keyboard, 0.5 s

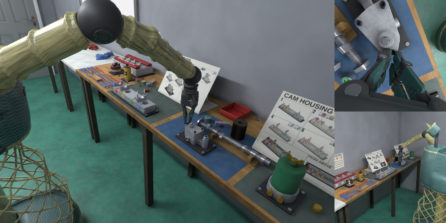R 117 549 895, 0 100 1, -99 0 14, 8. Base. Camera 641, 1 49 87, 100 -2 0

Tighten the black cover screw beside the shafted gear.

> q1 z15
